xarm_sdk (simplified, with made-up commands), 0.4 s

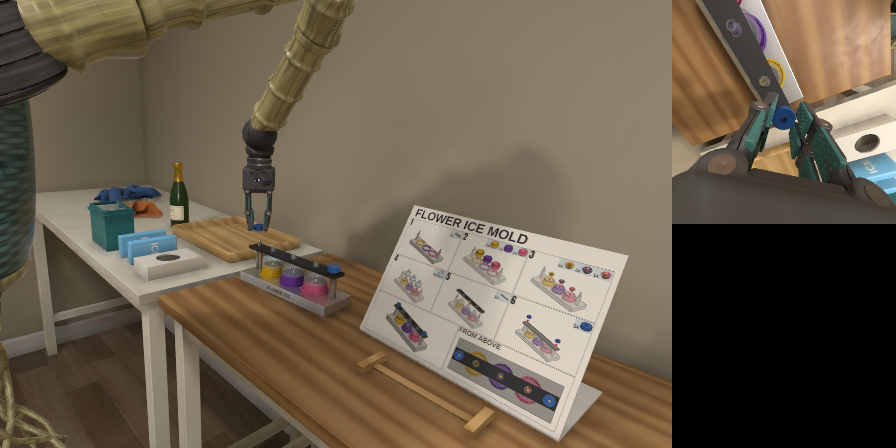R 712 -82 165, 0 0 -100, -56 83 0, 27. Base. Camera -172 -769 451, 86 44 -25, 47 -88 6
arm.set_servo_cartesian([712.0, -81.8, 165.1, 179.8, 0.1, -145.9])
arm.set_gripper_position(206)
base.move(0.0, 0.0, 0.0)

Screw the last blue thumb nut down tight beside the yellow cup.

arm.set_servo_cartesian([711.9, -81.1, 157.9, 179.8, 0.1, -145.4])
arm.set_gripper_position(132)
